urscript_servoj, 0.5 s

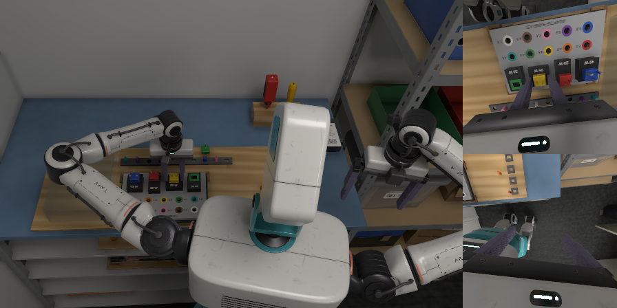R joints 153 58 -98 119 -36 112 -110, 240 -240 1213, 0 0 -100, 0 -100 0, 128. L joints 110 68 -113 117 95 -83 60, 396 316 930, 0 0 -100, -23 97 0, 41. Torso joints 358. Base. Camera -352 70 2030, 62 5 -78, 16 -98 7
servoj([2.6729, 1.0037, -1.7027, 2.0714, -0.6302, 1.9510, -1.9197]) # right
rq_move(0) # right
servoj([1.9284, 1.1852, -1.9708, 2.0398, 1.6596, -1.4499, 1.0540]) # left
rq_move(174) # left
set_torso([0.358])
set_base([0.000, 0.000, 0.0000])

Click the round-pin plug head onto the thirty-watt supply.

servoj([2.6728, 1.0023, -1.7026, 2.0673, -0.6302, 1.9533, -1.9213]) # right
servoj([2.0165, 1.0766, -1.9483, 1.9187, 1.7730, -1.5189, 1.0283]) # left
rq_move(168) # left
set_torso([0.357])
set_base([0.000, 0.000, -0.0002])
